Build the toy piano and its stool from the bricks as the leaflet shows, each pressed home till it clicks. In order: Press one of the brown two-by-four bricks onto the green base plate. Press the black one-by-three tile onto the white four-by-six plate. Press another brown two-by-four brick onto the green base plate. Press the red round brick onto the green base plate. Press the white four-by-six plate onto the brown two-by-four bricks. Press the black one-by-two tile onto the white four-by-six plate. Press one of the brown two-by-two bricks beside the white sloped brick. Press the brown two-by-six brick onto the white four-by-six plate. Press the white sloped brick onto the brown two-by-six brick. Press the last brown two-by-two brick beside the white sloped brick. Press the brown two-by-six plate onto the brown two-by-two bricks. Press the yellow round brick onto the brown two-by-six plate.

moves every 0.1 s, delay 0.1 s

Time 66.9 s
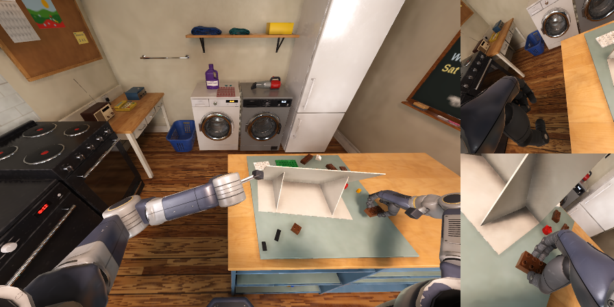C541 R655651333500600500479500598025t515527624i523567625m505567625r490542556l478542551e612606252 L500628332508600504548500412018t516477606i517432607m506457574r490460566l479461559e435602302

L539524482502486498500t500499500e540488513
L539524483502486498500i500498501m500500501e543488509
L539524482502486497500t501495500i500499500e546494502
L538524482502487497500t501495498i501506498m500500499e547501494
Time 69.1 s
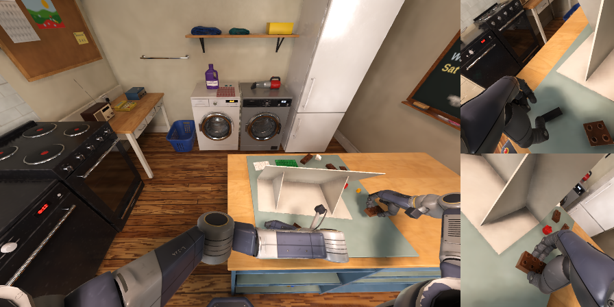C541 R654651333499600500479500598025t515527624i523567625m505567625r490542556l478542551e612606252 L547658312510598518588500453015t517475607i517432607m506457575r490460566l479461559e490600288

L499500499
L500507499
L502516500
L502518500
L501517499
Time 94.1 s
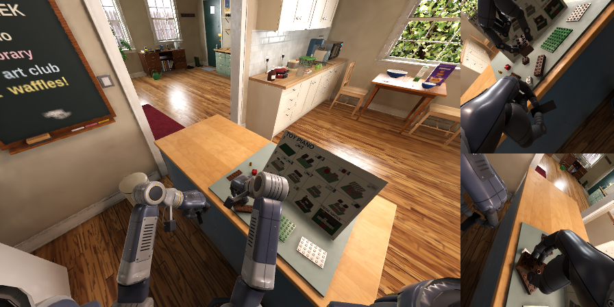C541 R512631331500600500454500589025t514526624i523566625m505566624r490543556l478542551e513624248 L470644324500600500412500453005t518467607i519441608m506455563r490457556l478458551e441635252

R522512484500498500500e542523491
R523510481500497500500e544520489
R523508477499496500500e545516487
R522504475499495500500e544512485
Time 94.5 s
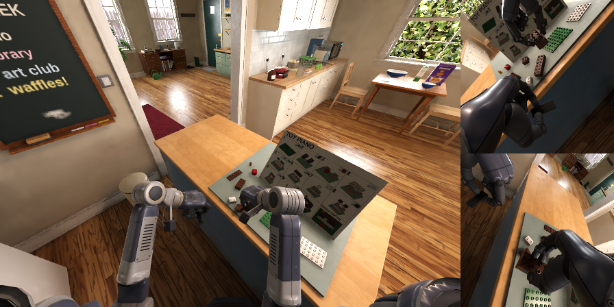C541 R521636324500600500451500587025t514526624i523566625m505566624r490543556l478542551e533633242 L470644324500600500412500453005t518467607i519441608m506455563r490457556l478458551e440635252

R520502475500494501500e544509486
R515500479500495501500e543506489
R509499485500496500500e542502493
R506499489500497500500e541499496
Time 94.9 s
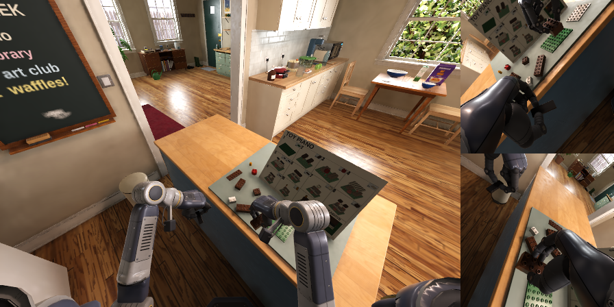C541 R529637315500600500445499583025t514526624i523566625m505566624r490543556l478542551e554636237 L470643324500600500412500453005t518467607i519441608m506455563r490457556l478458551e440635253

R505500490499498500500e539497497
R505499491499498500500e535495498
R504499491500498500500e532494497
R504499490500498500500e528494496
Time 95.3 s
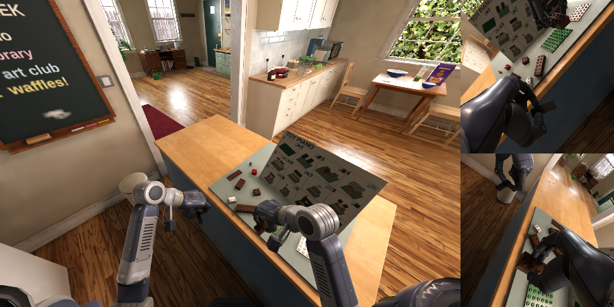C541 R531637311500600500441500581025t514526624i523566625m505566624r490543556l478542551e570634236 L470644324500600500412500453005t518467607i519441608m506455563r490457556l478458551e440635252

R503499491500498500500e524493496
R502499492500498500500e519493496
R503499493e514495496
R502499495500499500500e510497498
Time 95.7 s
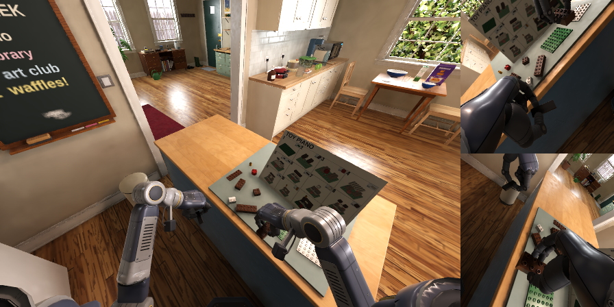C541 R532636308500600500439500580025t514526624i523566625m505566624r490543556l478542551e579631234 L470644324500600500412500453005t518467607i519441608m506455563r490457556l478458551e440635252

R501499497
hold
hold
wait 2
R499500499
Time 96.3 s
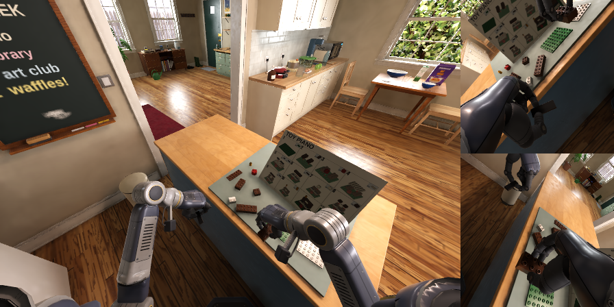C541 R533636307500600500439500579025t514526624i523566625m505566624r490543556l478542551e580631234 L470644324500600500412500453005t518467607i519441608m506455563r490457556l478458551e440635252

hold
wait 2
R500501500
R502506502500498500500e509497499
R506514507500495500500e519492498
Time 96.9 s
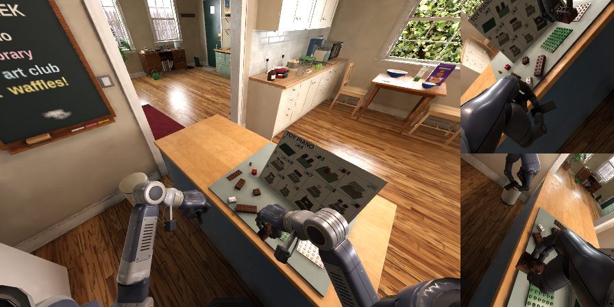C541 R532637307500600500438500579025t514526624i523566625m505566624r490543556l478542551e582630234 L470644324500600500412500453005t518467607i519441608m506455563r490457556l478458551e440635252

R512523515500494500500e524489500
R519527523500494501500e526487506
R524523530500494501500e527486514
R524515534501496500500e526485523
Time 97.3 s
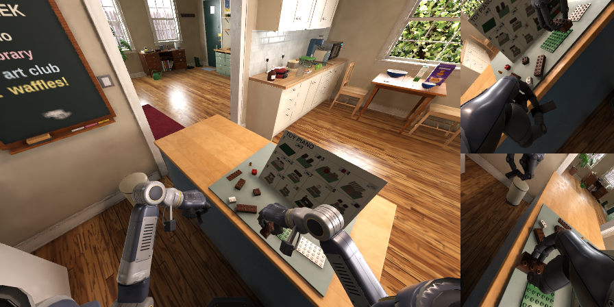C541 R539647315500600499432501573025t514526624i523566625m505566624r490543556l478542551e593624237 L470644325500600500412500453005t518467607i519441608m506455563r490457556l478458551e440635253

R522507535501498500500e524484528
R519500533e521483529
R515496529e516484526
R510495521e511488519
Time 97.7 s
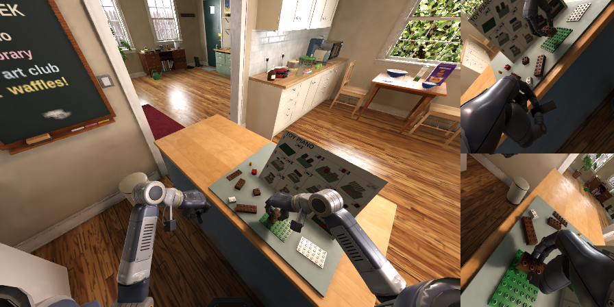C541 R548649331500600499429501571025t514526624i523566625m505566624r490543556l478542551e602617249 L470643324500600500412500453005t518467607i519441608m506455563r490457556l478458551e440635252

R505496512
hold
hold
hold
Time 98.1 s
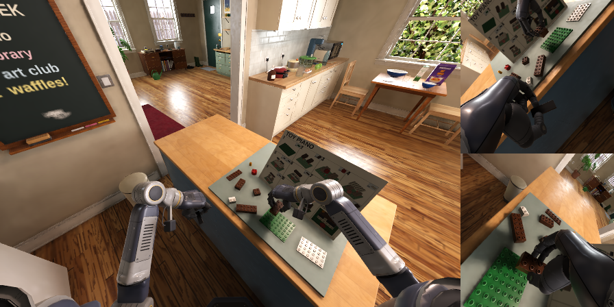C541 R550648336500600500429500571025t514526624i523566625m505566624r490543556l478542551e604615252 L470643324500600500412500453005t518467607i519441608m506455563r490457556l478458551e440635252

hold
R499511499501500500500
R499522499
R499525499
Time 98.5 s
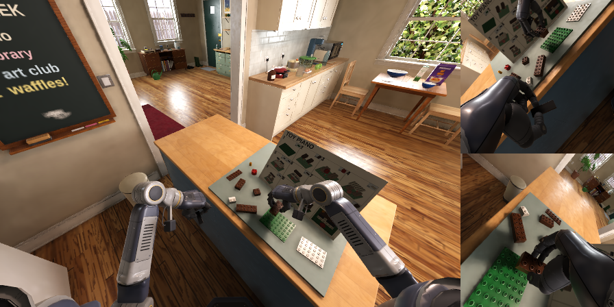C541 R550652336500600500429499571025t514526624i523566625m505566624r490543556l478542551e602617250 L470643324500600500412500453005t518467607i519441608m506455563r490457556l478458551e440635252

R499522499
R500513499
hold
hold
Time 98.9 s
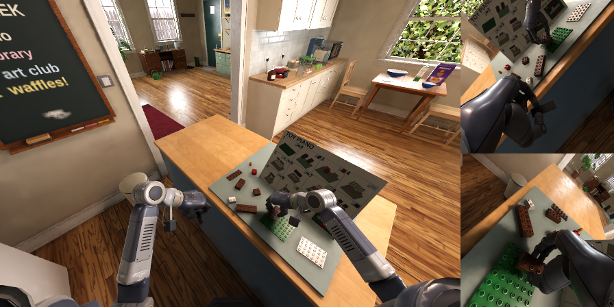C541 R550659336500600500429499571025t514526624i523566625m505566624r490543556l478542551e600619248 L470643324500600500412500453005t518467607i519441608m506455563r490457556l478458551e440635252

Rm500482492
hold
R498501499500501499500
R497502499500502500500
R497503498500502500500
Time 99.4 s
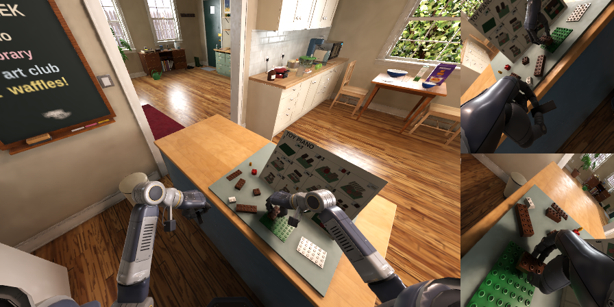C541 R550660336500600500430500572025t514526624i523566625m505566624r490543556l478542551e599620248 L470643324500600500412500453005t518467607i519441608m506455563r490457556l478458551e440635252

R499503498
R500502499
R500502499
hold
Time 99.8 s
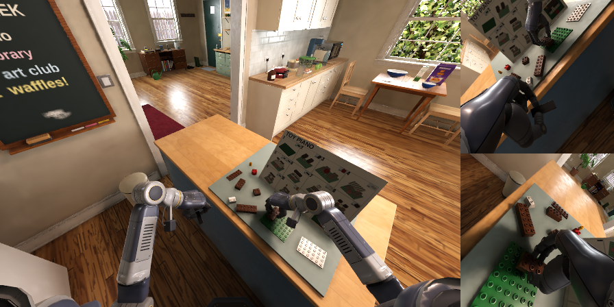C541 R550661336500600500431500573025t514526624i523566625m505567625r490543556l478542551e599620248 L470643324500600500412500453005t518467607i519441608m506455563r490457556l478458551e440635252

hold
R500505499
R500508499
R500510499
R500513499
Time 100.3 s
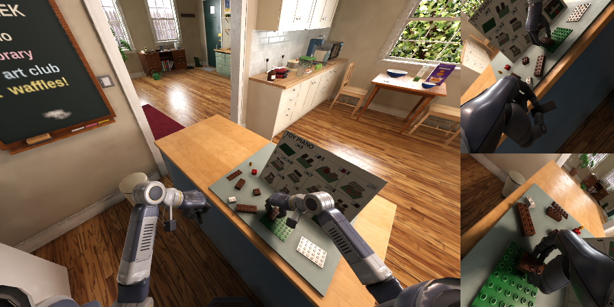C541 R550662336500600501431499573025t514526624i523566625m505566624r490543556l478542551e598621248 L470643325500600500412500453005t518467607i519441608m506455563r490457556l478458551e440635253

R500514499
R500515499t506541481i498480493m501482492
R500518499
R500519499e499501499
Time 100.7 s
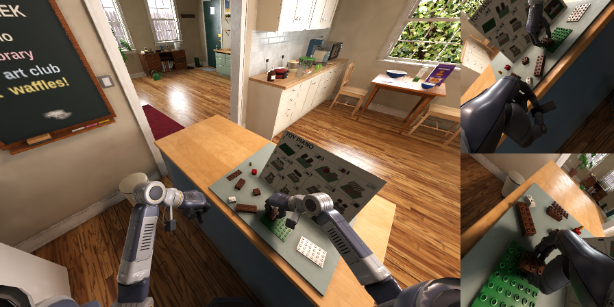C541 R550663337500600502431499573025t514526624i523565624m506566623r490543556l478542551e598621248 L470644325500600500412500453005t518467607i519441608m506455563r490457556l478458551e440635254

R500519498
R500518498
R500513498
R500508498
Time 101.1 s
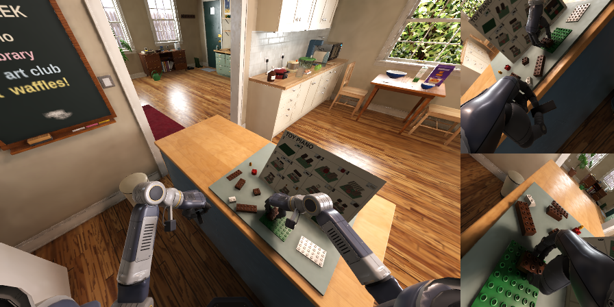C541 R550663337500600502432499573025t514526624i523565624m506566623r490543556l478542551e599621249 L470644325500600500412501453005t518467607i519441608m506455563r490457556l478458551e440635254

R500503498
R500500498
R499499498
hold
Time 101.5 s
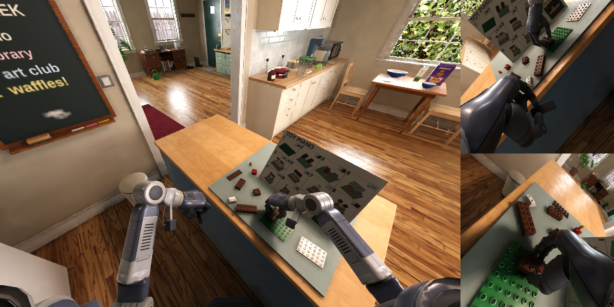C541 R550662336500600500431500573025t515526624i523566625m507566624r490543556l478542551e599620248 L470644325500600500412500453005t518467607i519441608m506455563r490457556l478458551e440635252

hold
hold
hold
hold
Rt502522493i499490497m499491497 L487498501500495500500
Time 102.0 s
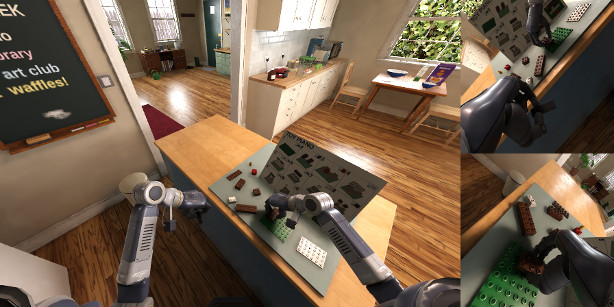C541 R550662336500600501431500573025t515526624i523566625m507566624r490543556l478542551e599620247 L470643324500600500412500453005t518467607i519441608m506455563r490457556l478458551e440635252

Rt500501500i500499500m500499500 L474496503500490500500
Rt500499500i500501500m500501500 L464494504500487500500
R500498499t500498500i500503500m500503500 L458493504500485500500
R500488499t500497499i500504500m500504500 L455492505500483500500
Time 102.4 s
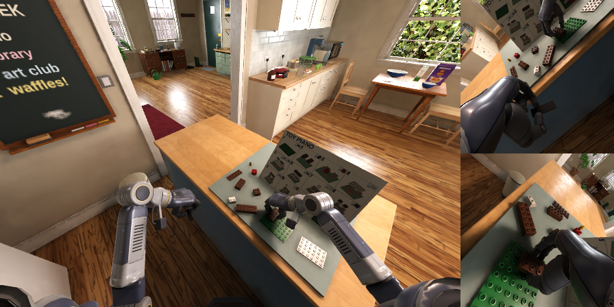C541 R550662336500600500431500573030t515523624i523568625m506568624r490543556l478542551e599620247 L456641326500600500422500437005t518467607i519441608m506455563r490457556l478458551e439635252

R498478502t500499500i500502500m500501500 L455492505500483500500
R490479511500498500500t500492500i500508501m500508501r500498503l501498502 L455492505500483501500
R482485522500496500500t500494501i500506501m500506501r500497504l500499503 L455492505500483501500
R475492531500495500500t500496500i500505500r500498506l501498506 L455493506500483500500
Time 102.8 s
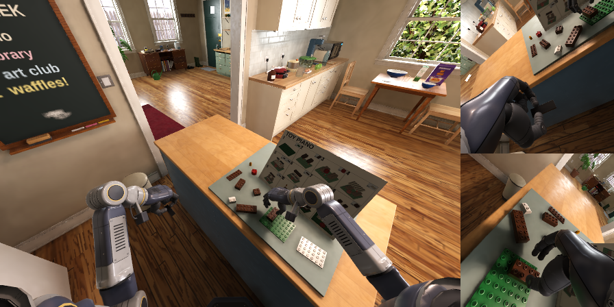C541 R545654341500600500429500570043t515517624i523575626m506575625r490541558l478540553e601617257 L436638329500600500441500419005t518467607i519441608m506455563r490457556l478458551e436634254

R471497535500494500500m500502500l500500504 L456493506500484500500
R469499536500494500500l500500502e490484549 L456493505500484500500
R470499536501494500500r500500502l500500502e486483547 L458493504500484501500
R470499536501494500500r500500502e481484544 L466493503500487501500
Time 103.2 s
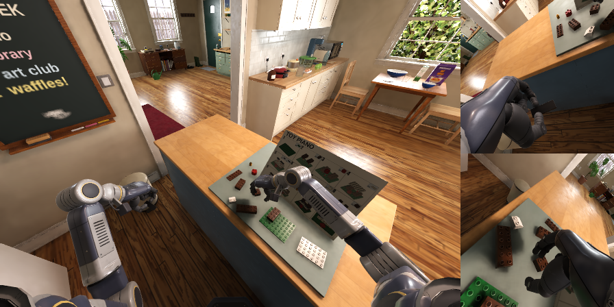C541 R534654355501600499423501564045t515517624i523576625m506577625r490540563l478540557e598612273 L419635331501600500460500408004t518467607i519441608m506455563r490457556l478458551e433633257

R471499535501494501500r500500502e476484541 L476495502500491500500
R471498536501494501500r500500502l501500501e472483538 L487497500500495500500
R473499534501494500500r500500502e469483536 L496499499500498501500
R478499528501495500500l500500501
